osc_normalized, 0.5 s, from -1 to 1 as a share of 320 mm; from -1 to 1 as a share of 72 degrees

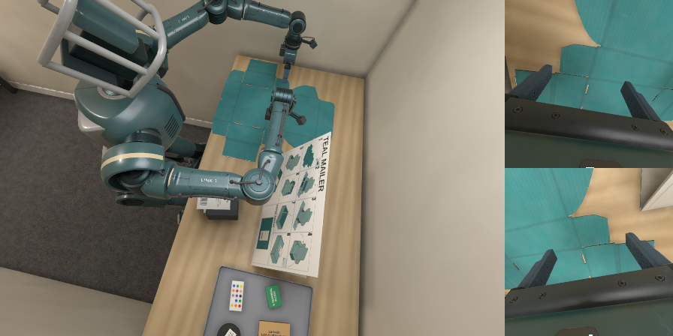R 492 -21 871, 5 13 -99, -39 -91 -13, 110. L 610 256 877, -5 -12 -99, -38 -91 13, 110. Base. Camera 269 -506 1655, 12 39 -92, 98 -19 4

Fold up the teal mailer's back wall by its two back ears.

[-0.028, -0.065, -0.121, 0.000, 0.000, -0.007, -0.27, 0.047, 0.097, -0.111, 0.000, 0.000, 0.000, -0.27, 0.000, 0.000, 0.000]
